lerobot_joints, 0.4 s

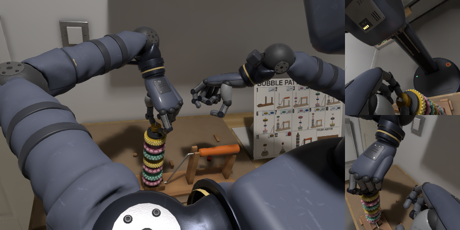R joints 79 49 -68 124 82 -62 54, 443 -41 286, -22 39 -89, 87 50 0, 18, tips 17 23 107, 17 70 108, 6 43 74, -10 41 65, -21 39 60. L joints 95 28 -90 87 131 -100 -100, 441 87 249, 0 -1 -100, 96 29 0, 10, tips 18 -29 107, 18 -64 108, 6 -45 63, -10 -43 56, -22 -41 51. Torso joints 705. Base. Camera -45 266 670, 74 -33 -58, -33 -94 11
{"right_j1.pos": 79.2, "right_j2.pos": 48.8, "right_j3.pos": -67.9, "right_j4.pos": 123.5, "right_j5.pos": 81.6, "right_j6.pos": -61.9, "right_j7.pos": 53.9, "right_grip.pos": 19, "right_thumb_x.pos": 16.6, "right_thumb_y.pos": 23.5, "right_thumb_z.pos": 106.6, "right_index_x.pos": 17.0, "right_index_y.pos": 70.2, "right_index_z.pos": 108.1, "right_middle_x.pos": 6.3, "right_middle_y.pos": 43.5, "right_middle_z.pos": 74.2, "right_ring_x.pos": -9.6, "right_ring_y.pos": 40.6, "right_ring_z.pos": 65.5, "right_little_x.pos": -20.8, "right_little_y.pos": 38.9, "right_little_z.pos": 59.7, "left_j1.pos": 94.8, "left_j2.pos": 27.9, "left_j3.pos": -90.1, "left_j4.pos": 87.1, "left_j5.pos": 130.7, "left_j6.pos": -99.7, "left_j7.pos": -99.9, "left_grip.pos": 11, "left_thumb_x.pos": 17.7, "left_thumb_y.pos": -28.8, "left_thumb_z.pos": 106.6, "left_index_x.pos": 17.6, "left_index_y.pos": -63.9, "left_index_z.pos": 107.9, "left_middle_x.pos": 6.3, "left_middle_y.pos": -44.5, "left_middle_z.pos": 63.2, "left_ring_x.pos": -10.1, "left_ring_y.pos": -42.7, "left_ring_z.pos": 55.9, "left_little_x.pos": -21.8, "left_little_y.pos": -41.5, "left_little_z.pos": 50.9, "t1.pos": 705.1, "forward.pos": 0.0, "left.pos": 0.0, "turn_left.pos": 0.0}

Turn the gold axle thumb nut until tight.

{"right_j1.pos": 79.3, "right_j2.pos": 48.5, "right_j3.pos": -68.0, "right_j4.pos": 123.3, "right_j5.pos": 81.5, "right_j6.pos": -62.0, "right_j7.pos": 54.0, "right_grip.pos": 19, "right_thumb_x.pos": 16.6, "right_thumb_y.pos": 23.4, "right_thumb_z.pos": 106.6, "right_index_x.pos": 17.0, "right_index_y.pos": 70.2, "right_index_z.pos": 108.1, "right_middle_x.pos": 6.3, "right_middle_y.pos": 43.5, "right_middle_z.pos": 74.3, "right_ring_x.pos": -9.6, "right_ring_y.pos": 40.6, "right_ring_z.pos": 65.4, "right_little_x.pos": -20.6, "right_little_y.pos": 38.9, "right_little_z.pos": 59.7, "left_j1.pos": 98.7, "left_j2.pos": 20.9, "left_j3.pos": -96.2, "left_j4.pos": 84.1, "left_j5.pos": 129.4, "left_j6.pos": -109.1, "left_j7.pos": -121.5, "left_grip.pos": 0, "left_thumb_x.pos": 19.0, "left_thumb_y.pos": -40.0, "left_thumb_z.pos": 101.4, "left_index_x.pos": 20.1, "left_index_y.pos": -51.4, "left_index_z.pos": 101.8, "left_middle_x.pos": 6.3, "left_middle_y.pos": -44.6, "left_middle_z.pos": 63.2, "left_ring_x.pos": -10.2, "left_ring_y.pos": -42.9, "left_ring_z.pos": 55.6, "left_little_x.pos": -21.3, "left_little_y.pos": -41.3, "left_little_z.pos": 51.3, "t1.pos": 705.2, "forward.pos": 0.0, "left.pos": 0.0, "turn_left.pos": 0.0}
